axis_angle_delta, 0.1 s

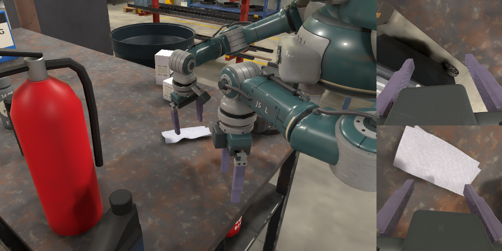R 359 -213 944, -11 -20 -97, -86 -47 19, 78. L 317 135 1011, 0 0 -100, 0 -100 0, 80. Camera 467 591 1440, -11 -84 -53, -99 13 1

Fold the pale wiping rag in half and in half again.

right position: 0.3 -0.9 0.3; rotation: 0.38 -0.31 -0.87 23.5; gripper: 8.0
left position: 0.0 0.0 0.0; rotation: 0.94 -0.25 0.23 0.1
